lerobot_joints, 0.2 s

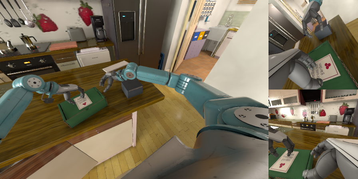R joints 62 44 -63 97 62 -41 62, 562 -101 148, 3 67 -74, 100 2 6, 50, tips 15 14 124, 21 79 126, 4 79 125. L joints 66 15 -49 63 70 -70 -29, 586 60 106, 2 -3 -100, -47 88 -4, 40, tips 15 -19 124, 21 -74 125, 5 -74 125. Torso joints 473. Base. Head -32 43. Camera 96 -43 521, 63 -39 -68, -52 -85 0
{"right_j1.pos": 61.9, "right_j2.pos": 43.6, "right_j3.pos": -63.4, "right_j4.pos": 96.8, "right_j5.pos": 62.3, "right_j6.pos": -41.1, "right_j7.pos": 62.4, "right_grip.pos": 52, "right_thumb_x.pos": 15.2, "right_thumb_y.pos": 14.4, "right_thumb_z.pos": 124.3, "right_index_x.pos": 21.1, "right_index_y.pos": 78.8, "right_index_z.pos": 125.6, "right_middle_x.pos": 3.8, "right_middle_y.pos": 79.1, "right_middle_z.pos": 125.4, "left_j1.pos": 65.6, "left_j2.pos": 15.2, "left_j3.pos": -49.4, "left_j4.pos": 63.4, "left_j5.pos": 69.8, "left_j6.pos": -70.0, "left_j7.pos": -29.1, "left_grip.pos": 42, "left_thumb_x.pos": 15.3, "left_thumb_y.pos": -19.2, "left_thumb_z.pos": 124.1, "left_index_x.pos": 20.8, "left_index_y.pos": -74.5, "left_index_z.pos": 125.2, "left_middle_x.pos": 4.5, "left_middle_y.pos": -74.5, "left_middle_z.pos": 125.5, "t1.pos": 472.6, "forward.pos": 0.0, "left.pos": 0.0, "turn_left.pos": 0.0, "pan.pos": -31.6, "tilt.pos": 42.6}

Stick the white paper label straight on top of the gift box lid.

{"right_j1.pos": 61.9, "right_j2.pos": 43.4, "right_j3.pos": -63.4, "right_j4.pos": 96.7, "right_j5.pos": 62.0, "right_j6.pos": -41.1, "right_j7.pos": 62.6, "right_grip.pos": 52, "right_thumb_x.pos": 15.3, "right_thumb_y.pos": 14.6, "right_thumb_z.pos": 124.2, "right_index_x.pos": 21.1, "right_index_y.pos": 78.9, "right_index_z.pos": 125.6, "right_middle_x.pos": 3.9, "right_middle_y.pos": 79.2, "right_middle_z.pos": 125.3, "left_j1.pos": 65.8, "left_j2.pos": 14.1, "left_j3.pos": -51.8, "left_j4.pos": 62.9, "left_j5.pos": 69.9, "left_j6.pos": -67.8, "left_j7.pos": -27.7, "left_grip.pos": 42, "left_thumb_x.pos": 14.7, "left_thumb_y.pos": -19.7, "left_thumb_z.pos": 124.4, "left_index_x.pos": 20.8, "left_index_y.pos": -75.1, "left_index_z.pos": 125.2, "left_middle_x.pos": 4.5, "left_middle_y.pos": -73.8, "left_middle_z.pos": 125.6, "t1.pos": 473.3, "forward.pos": 0.1, "left.pos": -0.1, "turn_left.pos": 0.0, "pan.pos": -31.6, "tilt.pos": 42.6}
